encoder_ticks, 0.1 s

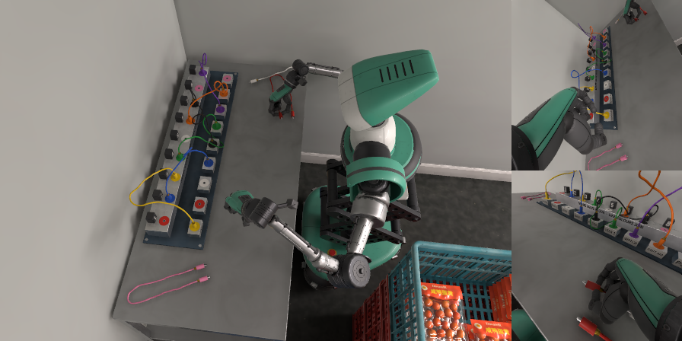R joints -14 44 27 134 78 -74 10, 380 -246 19, -12 45 -88, 96 27 1, 0, tips 18 36 105, 18 58 108, 6 43 68, -9 40 60, -21 40 55. L joints 86 76 -36 99 107 -92 -42, 480 354 279, 23 11 -97, -43 90 0, 12, tips 17 -28 107, 17 -66 108, 6 -44 74, -10 -40 66, -21 -39 60. Torso joints 191. Base. Camera 368 874 1412, 6 -51 -86, -100 -8 -2
1889,2547,2361,3574,2936,1208,2166,0,18,36,105,18,58,108,6,43,68,-9,40,60,-21,40,55,3022,2909,1640,3171,3265,999,1569,12,17,-28,107,17,-66,108,6,-44,74,-10,-40,66,-21,-39,60,191,0,0,2048

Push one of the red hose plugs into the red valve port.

1894,2551,2365,3576,2942,1203,2173,0,22,61,87,25,33,88,6,43,65,-9,41,57,-21,40,53,3022,2909,1640,3171,3265,999,1569,12,17,-28,107,17,-65,108,6,-44,74,-10,-40,66,-21,-39,60,191,0,0,2048
